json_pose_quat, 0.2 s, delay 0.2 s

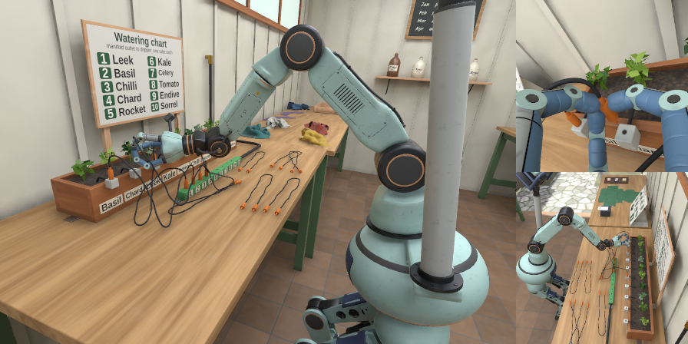R 679 163 170, 86 50 -12, 18 -51 -84, 7, tips 0 -10 131, 11 8 133, -10 -1 131. Base. Camera 60 762 418, 33 -88 -35, -93 -37 6
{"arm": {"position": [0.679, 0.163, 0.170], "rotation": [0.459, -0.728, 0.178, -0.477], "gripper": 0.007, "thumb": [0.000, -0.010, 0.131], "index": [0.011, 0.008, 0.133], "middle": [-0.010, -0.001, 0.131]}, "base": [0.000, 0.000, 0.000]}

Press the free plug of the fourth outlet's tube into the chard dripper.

{"arm": {"position": [0.681, 0.164, 0.161], "rotation": [0.459, -0.726, 0.190, -0.475], "gripper": 0.000, "thumb": [0.000, -0.006, 0.128], "index": [0.000, 0.000, 0.125], "middle": [0.001, 0.000, 0.125]}}
